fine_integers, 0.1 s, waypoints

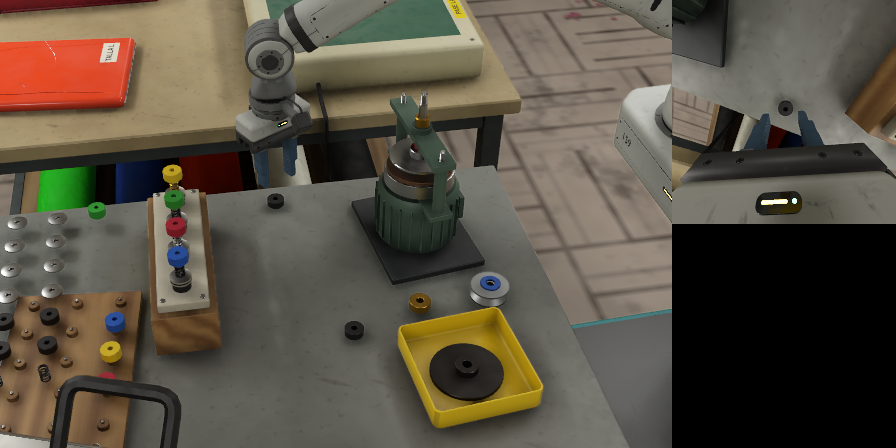R 750 -83 68, -1 1 -100, 90 44 0, 40. Base. Camera 920 1184 1020, -16 -75 -64, -98 21 0
75032,-8275,6779,-16521,-26616,-13,3977,0,0,0

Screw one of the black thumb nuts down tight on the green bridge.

75516,-8584,4181,-16434,-26736,-110,3977,29,0,0
